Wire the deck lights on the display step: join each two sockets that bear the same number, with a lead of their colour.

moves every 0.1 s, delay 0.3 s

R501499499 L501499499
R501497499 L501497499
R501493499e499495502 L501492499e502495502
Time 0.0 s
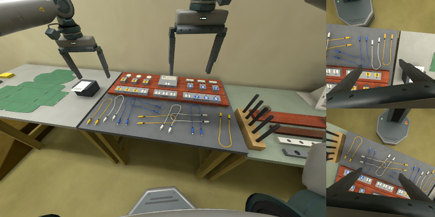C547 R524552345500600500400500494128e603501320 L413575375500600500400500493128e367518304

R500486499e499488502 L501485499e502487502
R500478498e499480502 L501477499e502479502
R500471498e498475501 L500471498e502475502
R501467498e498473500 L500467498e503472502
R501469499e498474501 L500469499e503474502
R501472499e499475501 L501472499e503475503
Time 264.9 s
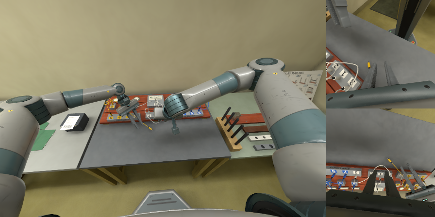C547 R500629348481589542402485489026e590552340 L464653353541583463432501427026e377574316

R578484480489509498500 L513509507e518510506
R578485480489509498500
R578485480489509498500
R578485481489509498500
R578485481490509498500e556496429
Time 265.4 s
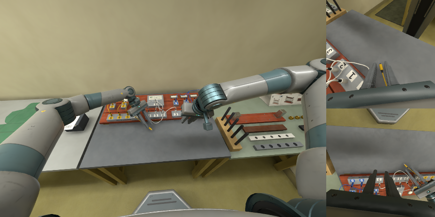C547 R533622340487594530401485504026e622545323 L476661359547579460435499424026e392583323

R578485481490509497500
R577485481490509497500
R577485481490509497500
R577485481490509496500
R576485482490509496500
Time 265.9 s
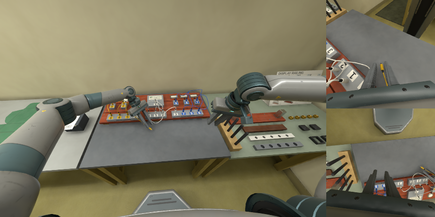C547 R565616332492598518402489519026e648543294 L476661360547579460435500424026e392583323

R569487483491509496500
R559488486492508497500
R546491489494506497500
R533493492496504497500
R519495494
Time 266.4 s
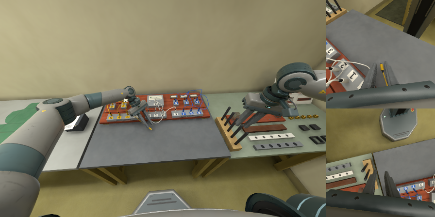C547 R596611325497600505405496532026e660548267 L476661360547579460435500424026e392583324

R509497497
hold
hold
hold
hold
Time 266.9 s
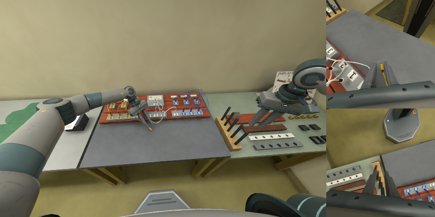C547 R607609322500600500407500536026e662550258 L476661360547579460435500424026e392583324

hold
L499499499
R497499498 L497499499
hold
R497498499
R498498499
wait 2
L500500498502499503500
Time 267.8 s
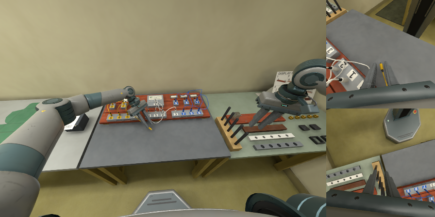C547 R607609322500600500407500536026e662550258 L475661360547579460435500424026e392583323

L500501498505497506500
L500502498508495511500
L500504497510494514500
L500506497511494514500
L500508497510494513500
L500511498508496509500
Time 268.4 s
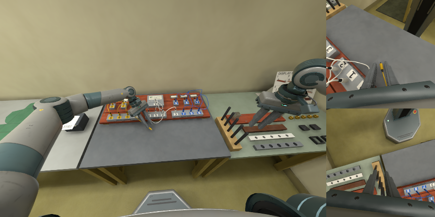C547 R607609322500600500407500536026e662550258 L476662360543583465438499422026e391580323

L500514499505497506500
L499513499
L499510499
R499499499 L499505499
hold
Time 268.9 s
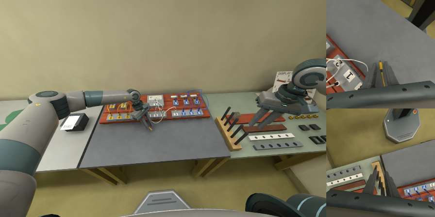C547 R607609322500600500407500536026e662550258 L476666359530593479444500417026e391575325

hold
L499500499500500500474
hold
hold
hold
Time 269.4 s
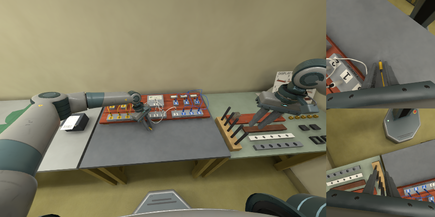C547 R607609322500600500407500536026e662550258 L476669359529593480444500417026e391576325

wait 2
L497490500502500501500
L494480501504501502500
L488462505509502506500
L480449509514504509500e489453502
L470440514518506513500
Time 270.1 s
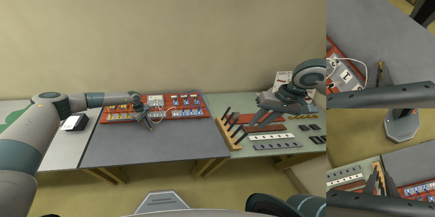C547 R607609322500600500407500536026e662550258 L476668359529594480444500417010e391576325

L460439518521507516500
L451445522522507518500
L446452527522507519500
L443460533521507520500
L444467539521507520500
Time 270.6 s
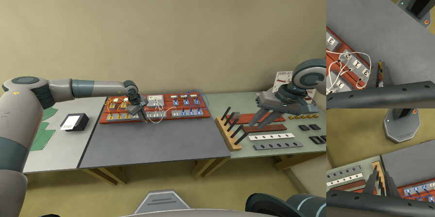C547 R607609322500600500407500536026e662550258 L469651363518598496440508421010e385557324

L452476549520507521500e505478501
L462485558520507521500e517487509
L478496566520506522500e535496520
L490507569520506523500e546509526
L500521565519506523500
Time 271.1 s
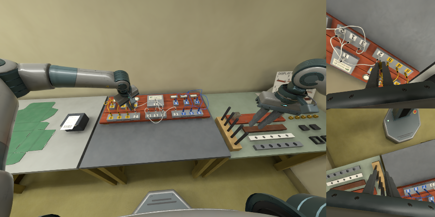C547 R607609322500600500407500536026e662550258 L445633379490595529428513432010e380542321

L505533556518505522500
L506540539515504519500
L504541523513504516500
L503535510510503512500
L502527503507502508500
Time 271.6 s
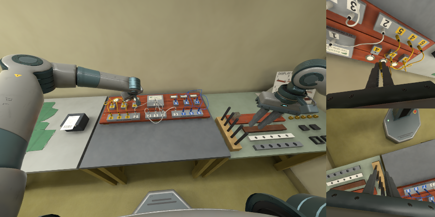C547 R607609322500600500407500536026e662550258 L440637406466577554419506441010e397546330

hold
L501507499
hold
hold
hold
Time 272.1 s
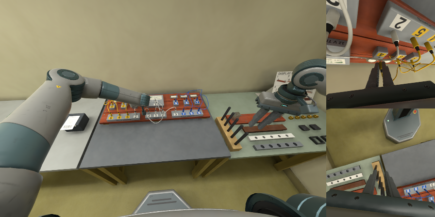C547 R606609322500600500407500536026e662550258 L441650412456562565417500445010e410559334

hold
L499501499
L498503500
L499506500
L499508500
L499510499
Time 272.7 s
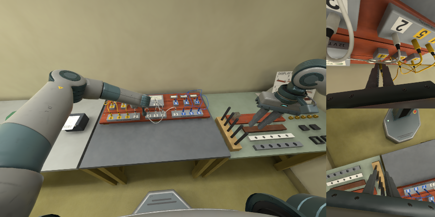C547 R606609322500600500407500536026e662550258 L441651412456562565417500445010e410559334

L499511498
L499514497500500500500
L499517498
L499517498
L499514498
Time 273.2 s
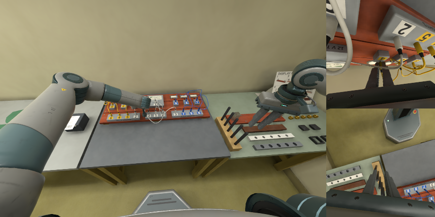C547 R606609322500600500407500536026e662550259 L441654413456561566417500445010e411562335

L499507498
L499502498
L499500498
L499498498
hold
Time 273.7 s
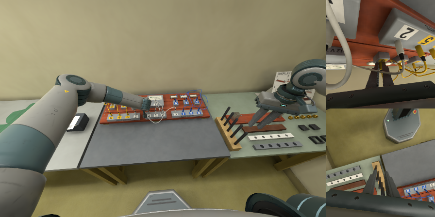C547 R606609323500600500407500536026e661550259 L441655414455559567417500444010e412564335

hold
hold
hold
L499498498500500500515
hold
hold
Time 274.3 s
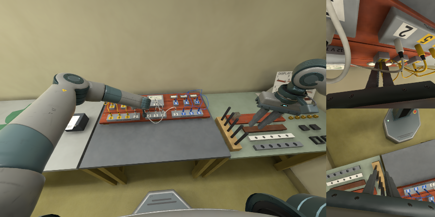C547 R606609322500600500407500536026e662550258 L441655413456561566417500445010e411563334

hold
L502495496
L506487490
L512474480499498497500
L517461469497496492500
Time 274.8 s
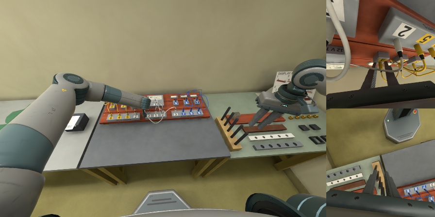C547 R606609322500600500407500536026e662550258 L441655413456561566417500445025e411562334

L513455456496492486500
L500458444494488481500
L485465434492485478500
L475470430491484477500
L471473428490483477500e435481466
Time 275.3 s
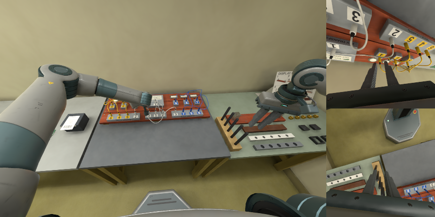C547 R606609322500600500407500536026e662550258 L446642402459567562420506440025e407554334

L470474428489481478500e437483462
L470476428488480479500e438486458
L469476428488479480500e439488453
L468477429487479480500e442492449
L467477429487479481500e442493443
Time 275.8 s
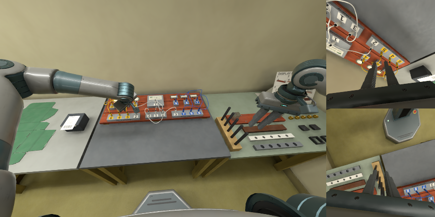C547 R607609322500600500407500536026e662550258 L436630373471586543441520422025e382544322

L467478429486478483500e447495442
L467478430485478484500e451497439
L469480434485479486500e458499441
L472482442486482488500e465500445
L478486453488485491500
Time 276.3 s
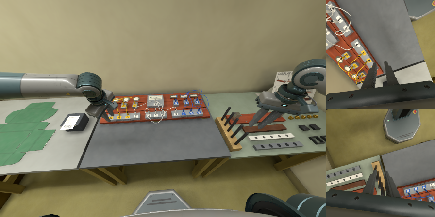C547 R607609322500600500407500536026e662550258 L423621345487597520472516405025e357540301

L483490465491489493500
L489494477494493496500
L494496488497496498500
hold
hold
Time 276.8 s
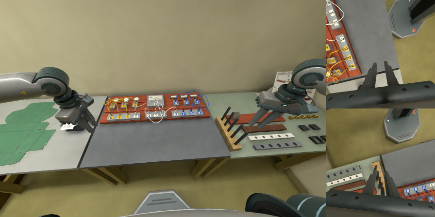C547 R607609323500600500407500536026e662550259 L413614325499600502496502400025e342540279

hold
hold
hold
hold
hold
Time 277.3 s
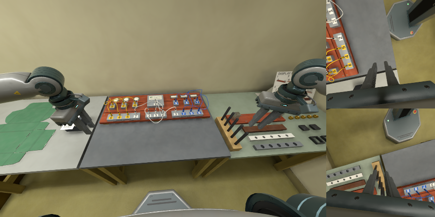C547 R607609323500600500407500536026e662550259 L412614323500600500498500400025e341541276

hold
hold
hold
hold
hold
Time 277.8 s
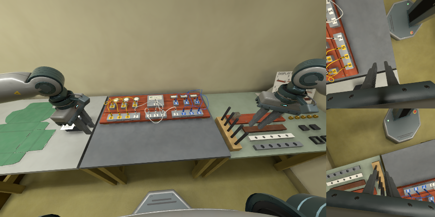C547 R607609323500600500407500536026e662550259 L412614323500600500498500400025e341541276

done
